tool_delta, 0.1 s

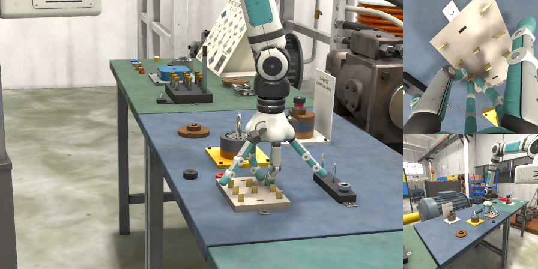R 153 507 1377, 0 100 0, -22 0 97, 17, tips 0 -16 146, 108 -35 133, 10 13 147, -10 13 147, -112 -37 130. Base. Camera 542, 1 29 96, 100 -2 0

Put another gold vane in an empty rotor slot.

R500500500500500500496t500503500i504498496m498497500r502497500l499500499
